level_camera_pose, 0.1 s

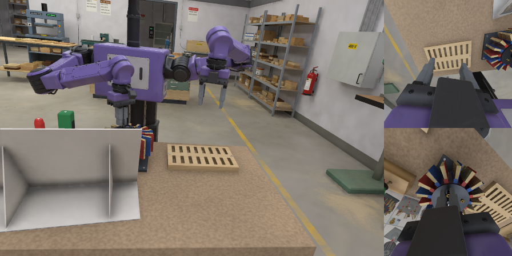R -244 356 924, 0 100 0, 63 0 78, 10. L 91 224 853, 0 100 0, -97 0 23, 63. Base. Camera 515, 4 36 93, 99 -10 0
R439589481500600500563500578010 L523556463500600500403500523063 B500500500

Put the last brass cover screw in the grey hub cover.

R439590481500600500563500578000
